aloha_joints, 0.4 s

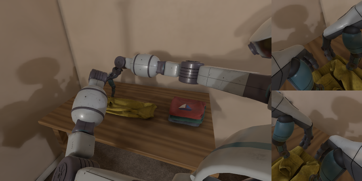R joints 119 9 -77 40 99 -59 -20, 1010 64 56, -14 13 -98, 68 73 0, 52, tips 22 21 154, 30 94 155, 6 94 154. L joints 94 25 -42 84 27 -86 58, 959 146 57, 7 -17 -98, -93 -36 0, 52, tips 21 -22 153, 30 -94 154, 6 -94 154. Torso joints 262. Base. Camera 156 362 551, 74 -47 -48, -56 -83 -5
[1.636, 0.437, -0.733, 1.474, 0.475, -1.504, 1.015, 0.44, 0.021, -0.022, 0.153, 0.030, -0.094, 0.154, 0.006, -0.094, 0.154, 2.076, 0.160, -1.345, 0.697, 1.722, -1.034, -0.346, 0.44, 0.022, 0.021, 0.154, 0.030, 0.094, 0.155, 0.006, 0.094, 0.154, 0.262, 0.000, 0.000, 0.000]

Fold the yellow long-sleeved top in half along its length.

[1.634, 0.431, -0.733, 1.471, 0.466, -1.507, 1.031, 0.44, 0.021, -0.022, 0.153, 0.030, -0.095, 0.154, 0.006, -0.093, 0.154, 2.074, 0.141, -1.335, 0.657, 1.732, -1.045, -0.391, 0.44, 0.021, 0.021, 0.154, 0.030, 0.094, 0.155, 0.006, 0.094, 0.155, 0.262, 0.000, 0.000, 0.000]
